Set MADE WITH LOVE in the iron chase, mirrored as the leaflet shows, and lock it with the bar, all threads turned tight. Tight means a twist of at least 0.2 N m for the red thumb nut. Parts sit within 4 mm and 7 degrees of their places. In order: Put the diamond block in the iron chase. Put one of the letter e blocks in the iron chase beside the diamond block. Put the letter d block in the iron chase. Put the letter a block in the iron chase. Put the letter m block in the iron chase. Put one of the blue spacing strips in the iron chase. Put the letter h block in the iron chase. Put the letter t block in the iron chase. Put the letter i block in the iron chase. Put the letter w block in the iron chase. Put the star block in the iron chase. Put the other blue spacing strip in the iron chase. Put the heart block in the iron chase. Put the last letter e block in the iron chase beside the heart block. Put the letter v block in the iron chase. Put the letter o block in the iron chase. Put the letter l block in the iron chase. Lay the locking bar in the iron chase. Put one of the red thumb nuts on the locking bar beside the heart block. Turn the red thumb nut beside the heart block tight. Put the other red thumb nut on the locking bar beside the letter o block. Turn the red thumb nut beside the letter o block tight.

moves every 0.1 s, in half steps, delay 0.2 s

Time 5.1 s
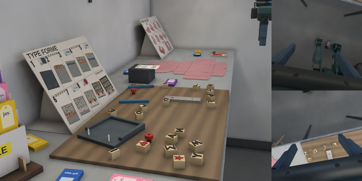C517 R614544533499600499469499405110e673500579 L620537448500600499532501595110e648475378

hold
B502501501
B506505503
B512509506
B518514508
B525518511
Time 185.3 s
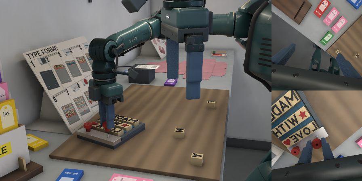C517 R478587452499600500560500420025e523523512 L522537375500600500485500599110e575482323

R504514502
R502510501
R500508500
R500508500
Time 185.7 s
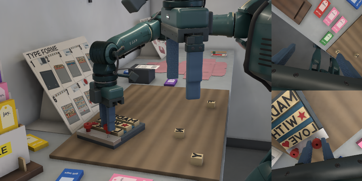C517 R478590452499600499560500420025e523525513 L522537375500600500485500599110e575482323

R500508500
R500506500500504500500
R500504500500530500500
R500502500500562500500
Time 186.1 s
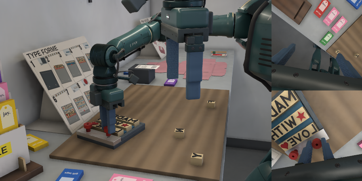C517 R478591452499600499560500420025e523526513 L522537375500600500485500599110e575482323

R501502498500590500500
R501502498500606500500
R501502498498612499500
R501502498498614499500
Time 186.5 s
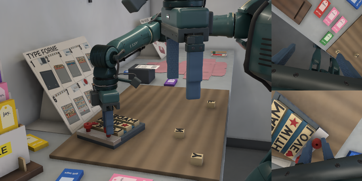C517 R478592452499600499523499403025e523526512 L522537375500600500485500599110e575482323

R501502498499616497500e497494497
R498502499498616499500
R498502499500614500500
R498502499500614500500
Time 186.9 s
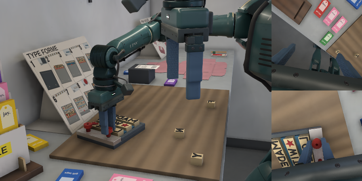C517 R478592452499600499443499418025e523525512 L522537375500600500485500599110e575482323

R498502499498616499500
R498502499498616499500
R500502500500616500500
R500502500500616500500e501488498
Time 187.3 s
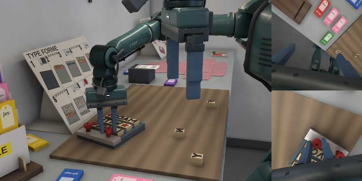C517 R478592452499600499401499489025e523524511 L522537375500600500485500599110e575482323

R500502500498616499500
R500502500500614500500
R499502502499616497500
R499502502499616497500
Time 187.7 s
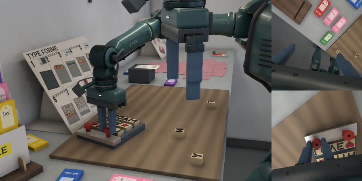C517 R478592452499600499427500568025e523523511 L522537375500600500485500599110e575482323

R500502500500614500500
R502502501500614500500
R502502501500616500500
R502502501501614498500
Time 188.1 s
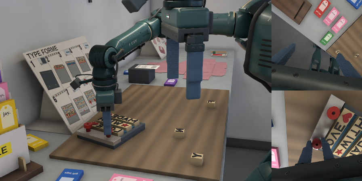C517 R478592452499600499503501600025e523522511 L522537375500600500485500599110e575482323

R502502501499614497500
R502502501500614500500e501486498
R502502501500616500500
R503502499501614498500
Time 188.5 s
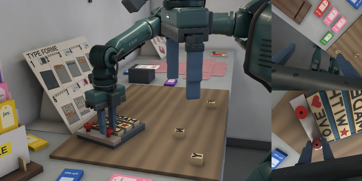C517 R478592453499600499577501564025e523521511 L522537375500600500485500599110e575482323

R503502499499600497500
R503502499498578499500
R503502499500544500500
R503502499501516498500
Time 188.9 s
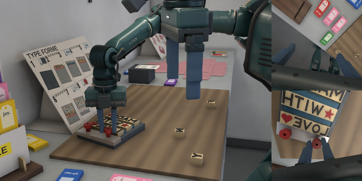C517 R478592453499600499599501488025e523518510 L522537375500600500485500599110e575482323

hold
hold
R502502501500498500510
R502502501500498500507
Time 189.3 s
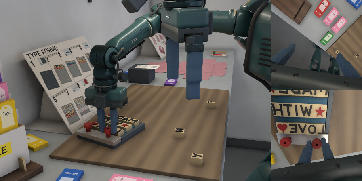C517 R478592453499600499595501468025e523518510 L522537375500600500485500599110e575482323

R500500500
hold
R498498499500494500500
R498498499500466500500
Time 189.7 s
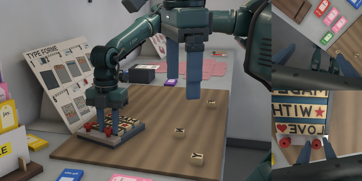C517 R478592453499600499595501468032e523518510 L522537375500600500485500599110e575482323

R499498497500432500500
R500500500500404500500
R500500500500388500500
R500500500500382500500
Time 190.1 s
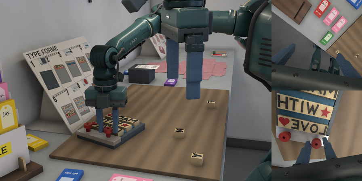C517 R478592452499600499600501493032e523519510 L522537375500600500485500599110e575482323

R500500500500380500500
R500500500500382500500
R498500499499380502500
R500500500499380502500
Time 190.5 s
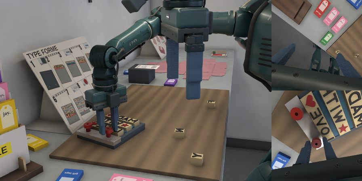C517 R478592452499600499571501571032e523521511 L522537375500600500485500599110e575482323

R500500500500380500500
R500500500500382500500
R500500500500382500500
R500500500499382502500
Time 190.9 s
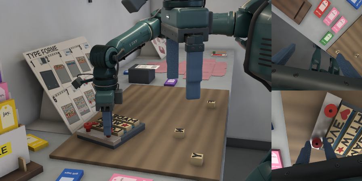C517 R478592452499600499489501599032e523523511 L522537375500600500485500599110e575482323

R500500500499380502500
R500500500500380500500
R500500500500380500500e498498495
R500500500500382500500
